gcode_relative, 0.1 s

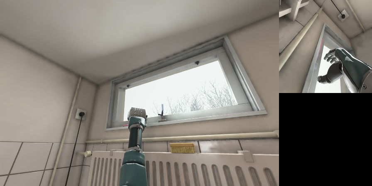R 473 -680 1915, 0 -99 13, 98 3 21, 61, tips 15 5 125, 21 81 125, 4 81 126, -13 81 122, -28 85 109. Camera 91 -65 1746, 48 -76 44, -85 -53 0

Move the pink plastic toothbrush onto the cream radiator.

G91 G1 X-0.1 Y-2.2 Z-0.2 A0.3 B-0.2 C0.0 S47.4
M100 (thumb) -0.1 3.2 0.2
M100 (index) 0.0 -1.1 0.1
M100 (little) -0.1 1.0 0.0
